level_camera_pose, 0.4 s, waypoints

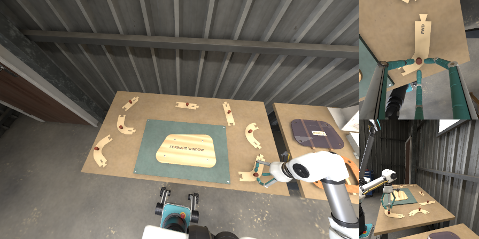R 430 726 54, 0 100 0, 50 0 -86, 32, tips 0 -22 199, 19 11 199, -20 12 199. Base. Camera 1634, -1 88 48, 100 1 0
R607682263500600500550500414032t500500500i500500500m500500500 B500500500

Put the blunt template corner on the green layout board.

R607688264500600500550500414034t500499501i501500501
